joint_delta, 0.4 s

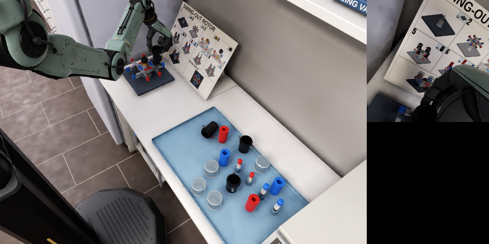R joints -39 38 67 -16 -92 50, 619 393 145, -28 7 -96, 93 -23 -29, 40, tips 19 26 149, 31 85 150, 8 85 150, -13 51 68. Torso joints 684. Base. Camera 91 -565 949, 36 51 -79, 81 -59 -2

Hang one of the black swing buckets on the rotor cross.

R500492472500538516486t501512498i499493498m500493498r500499500 B500500500
